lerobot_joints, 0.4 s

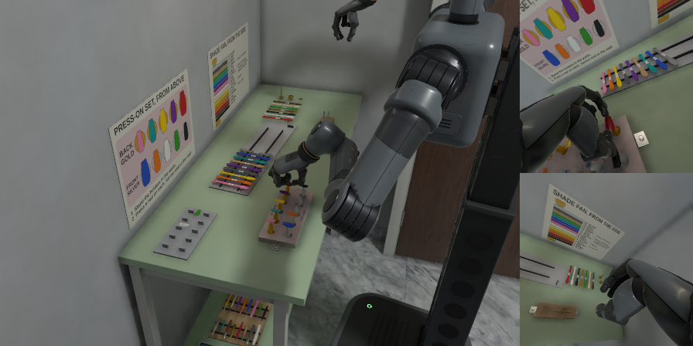R joints 76 133 -78 121 -83 50 -155, 436 -423 353, 0 0 -100, 97 -25 0, 22, tips 17 28 124, 25 66 125, 6 66 124, -13 40 66. L joints 14 49 -66 127 -6 -82 100, 414 102 52, 2 -14 -99, -94 -34 3, 13, tips 17 -25 108, 26 -65 109, 6 -44 71, -13 -41 63. Torso joints 738. Base. Camera -5 1107 790, 38 -75 -54, -89 -45 0
{"right_j1.pos": 75.8, "right_j2.pos": 132.5, "right_j3.pos": -78.2, "right_j4.pos": 120.9, "right_j5.pos": -83.2, "right_j6.pos": 50.2, "right_j7.pos": -154.8, "right_grip.pos": 22, "right_thumb_x.pos": 16.8, "right_thumb_y.pos": 27.8, "right_thumb_z.pos": 123.6, "right_index_x.pos": 25.2, "right_index_y.pos": 65.8, "right_index_z.pos": 124.7, "right_middle_x.pos": 5.6, "right_middle_y.pos": 65.9, "right_middle_z.pos": 124.1, "right_ring_x.pos": -13.1, "right_ring_y.pos": 40.3, "right_ring_z.pos": 66.3, "left_j1.pos": 13.6, "left_j2.pos": 48.5, "left_j3.pos": -66.1, "left_j4.pos": 127.3, "left_j5.pos": -5.9, "left_j6.pos": -82.0, "left_j7.pos": 100.0, "left_grip.pos": 13, "left_thumb_x.pos": 16.7, "left_thumb_y.pos": -25.4, "left_thumb_z.pos": 108.0, "left_index_x.pos": 25.6, "left_index_y.pos": -65.0, "left_index_z.pos": 109.0, "left_middle_x.pos": 5.6, "left_middle_y.pos": -44.0, "left_middle_z.pos": 71.1, "left_ring_x.pos": -13.3, "left_ring_y.pos": -41.1, "left_ring_z.pos": 63.4, "t1.pos": 738.4, "forward.pos": 0.0, "left.pos": 0.0, "turn_left.pos": 0.0}

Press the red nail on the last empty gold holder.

{"right_j1.pos": 75.8, "right_j2.pos": 132.5, "right_j3.pos": -78.2, "right_j4.pos": 120.8, "right_j5.pos": -83.2, "right_j6.pos": 50.2, "right_j7.pos": -154.8, "right_grip.pos": 23, "right_thumb_x.pos": 17.0, "right_thumb_y.pos": 26.9, "right_thumb_z.pos": 123.6, "right_index_x.pos": 25.3, "right_index_y.pos": 65.8, "right_index_z.pos": 124.7, "right_middle_x.pos": 5.6, "right_middle_y.pos": 66.0, "right_middle_z.pos": 124.0, "right_ring_x.pos": -13.3, "right_ring_y.pos": 40.3, "right_ring_z.pos": 66.4, "left_j1.pos": 13.8, "left_j2.pos": 48.5, "left_j3.pos": -65.8, "left_j4.pos": 127.9, "left_j5.pos": -5.5, "left_j6.pos": -82.9, "left_j7.pos": 99.7, "left_grip.pos": 11, "left_thumb_x.pos": 17.2, "left_thumb_y.pos": -26.2, "left_thumb_z.pos": 107.6, "left_index_x.pos": 25.6, "left_index_y.pos": -62.6, "left_index_z.pos": 108.8, "left_middle_x.pos": 5.6, "left_middle_y.pos": -44.0, "left_middle_z.pos": 71.0, "left_ring_x.pos": -13.2, "left_ring_y.pos": -41.2, "left_ring_z.pos": 63.4, "t1.pos": 738.4, "forward.pos": 0.1, "left.pos": 0.1, "turn_left.pos": 0.0}
